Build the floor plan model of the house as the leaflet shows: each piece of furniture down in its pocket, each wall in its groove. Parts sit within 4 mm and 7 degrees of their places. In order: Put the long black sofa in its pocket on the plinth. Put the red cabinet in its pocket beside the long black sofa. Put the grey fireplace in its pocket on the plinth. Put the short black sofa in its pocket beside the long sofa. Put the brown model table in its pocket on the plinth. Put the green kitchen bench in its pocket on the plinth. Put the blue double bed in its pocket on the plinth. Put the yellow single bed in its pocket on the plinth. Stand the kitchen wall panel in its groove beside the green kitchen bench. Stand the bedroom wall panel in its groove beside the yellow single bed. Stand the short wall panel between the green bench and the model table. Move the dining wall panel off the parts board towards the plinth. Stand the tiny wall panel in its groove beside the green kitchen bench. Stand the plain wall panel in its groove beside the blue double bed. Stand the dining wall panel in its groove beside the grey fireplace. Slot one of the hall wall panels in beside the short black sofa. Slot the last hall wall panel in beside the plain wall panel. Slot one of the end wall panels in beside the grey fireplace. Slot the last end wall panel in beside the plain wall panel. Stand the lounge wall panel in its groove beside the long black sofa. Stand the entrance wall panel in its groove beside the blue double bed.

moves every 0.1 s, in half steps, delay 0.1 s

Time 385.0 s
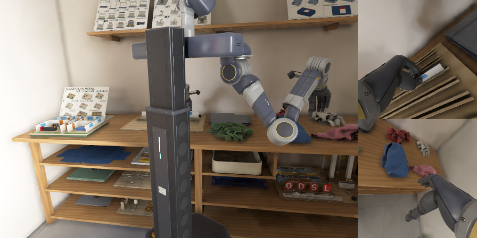C514 R650557498500600500565500576096t515488623i521606624m504606625r487607622l472604602e593563449 L517597685500600500480500402001t515462624i524446625m507446625r490460558l479460553e480574593

L495422498500502500500r500499498l500499499
L476418497502508499500
L452426496504512498500
L426452496505512497500r500498499l500499499e465498503
L405478496505512497500
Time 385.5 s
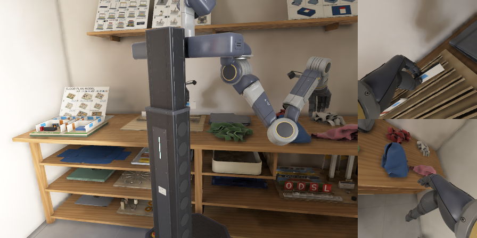C514 R650557498500600500565500576096t515488623i521606624m504606625r487607622l472604602e593563449 L510577684501600503473503404001t515462624i524446625m507446625r490459556l478459552e478570599

L395494494506514499500
L395498494506514499500
L398500495505516497500
L398500495505516497500
L395500494507516496500
